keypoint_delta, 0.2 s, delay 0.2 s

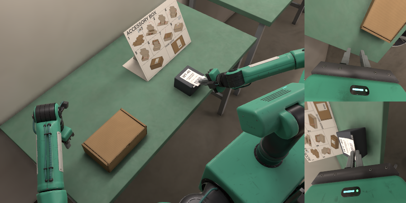R 247 1077 927, -57 66 48, 51 75 -43, 5. L -355 984 529, 0 100 1, 90 0 -43, 30. Base. Camera 2017, 0 80 60, 100 0 0

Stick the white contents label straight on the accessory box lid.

R498494501503503497498496501 L500499499501501500501501500 B500500500
